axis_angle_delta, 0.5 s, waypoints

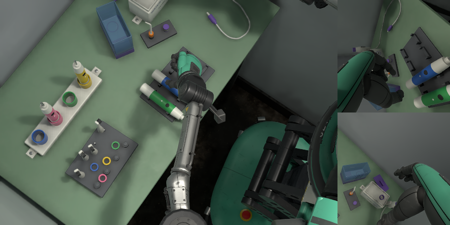R 575 -224 354, 0 0 -100, 100 0 0, 96, tips 15 -12 123, 21 106 124, 4 106 125, -13 107 122, -28 104 102. L 492 -51 112, 57 7 -82, 8 99 15, 22, tips 15 -21 124, 15 -72 125, 6 -44 74, -10 -40 66, -21 -39 60. Base. Camera 344 348 1309, 9 -24 -97, -91 -42 2

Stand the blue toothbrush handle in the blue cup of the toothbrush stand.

right position: 0.0 0.0 0.0
left position: -1.3 -0.2 -4.4; rotation: 0.68 -0.19 -0.71 13.2; gripper: 2.2; thumb: 0.0 0.0 0.0; index: 0.0 0.0 0.0; middle: 0.0 0.0 0.0; ring: 0.0 0.0 0.0; little: 0.0 0.0 0.0
base: 0.0 0.0 0.0
